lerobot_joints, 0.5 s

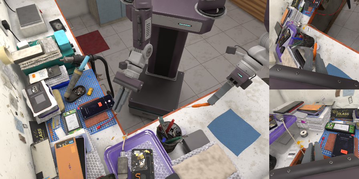R joints -23 61 105 42 -44 169, 602 -94 82, 80 -17 -57, -21 -98 -1, 7. L joints 29 39 110 72 40 -28, 510 255 169, 50 -43 -75, -71 30 -64, 11. Torso joints 654. Camera 931 88 757, -54 -17 -82, -30 96 0
{"right_j1.pos": -22.5, "right_j2.pos": 61.3, "right_j3.pos": 105.0, "right_j4.pos": 41.7, "right_j5.pos": -44.2, "right_j6.pos": 169.5, "right_grip.pos": 6, "left_j1.pos": 29.3, "left_j2.pos": 38.6, "left_j3.pos": 110.0, "left_j4.pos": 72.2, "left_j5.pos": 40.5, "left_j6.pos": -27.7, "left_grip.pos": 10, "t1.pos": 654.5}

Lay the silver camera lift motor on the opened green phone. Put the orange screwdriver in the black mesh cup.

{"right_j1.pos": -5.7, "right_j2.pos": 66.6, "right_j3.pos": 90.4, "right_j4.pos": 34.3, "right_j5.pos": -34.8, "right_j6.pos": 164.5, "right_grip.pos": 0, "left_j1.pos": 22.8, "left_j2.pos": 30.2, "left_j3.pos": 108.6, "left_j4.pos": 65.8, "left_j5.pos": 33.6, "left_j6.pos": -46.2, "left_grip.pos": 0, "t1.pos": 654.4}
